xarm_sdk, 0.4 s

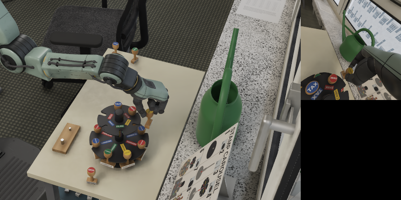R 691 137 932, 0 1 -100, 68 74 1, 10, tips 19 35 149, 21 75 150, 8 54 76, -13 52 67. Camera 1156 -827 2032, -31 64 -70, 88 47 4
arm.set_servo_cartesian([690.6, 136.5, 932.4, 179.7, -0.3, 137.5])
arm.set_gripper_position(76)
arm.move_thumb(19.4, 34.8, 148.6)
arm.move_index(20.8, 74.6, 150.4)
arm.move_middle(8.5, 53.7, 75.9)
arm.move_ring(-13.3, 52.0, 67.4)

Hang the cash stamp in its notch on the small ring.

arm.set_servo_cartesian([695.8, 91.4, 929.5, 179.8, -0.1, 135.9])
arm.set_gripper_position(0)
arm.move_thumb(20.7, 44.4, 146.3)
arm.move_index(22.1, 64.1, 147.5)
arm.move_middle(8.4, 53.2, 76.6)
arm.move_ring(-13.3, 52.1, 67.4)
